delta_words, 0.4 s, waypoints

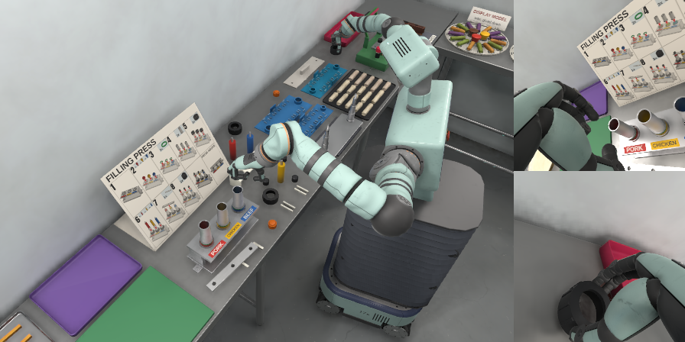R 394 1147 1856, -1 100 2, -17 -2 99, 49, tips 13 9 104, 20 70 105, 5 71 105. L -28 846 723, 0 100 0, 99 0 -11, 21, tips 14 -16 90, 14 -62 92, 5 -37 63. Base. Camera 1181, 0 75 67, 100 0 0

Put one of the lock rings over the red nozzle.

R left 15 up 44 near 44 ccw 6 close 15t501515499i499493500m500493499 L right 1 tipaway 0 close 1t500500501m500500500 B500500500
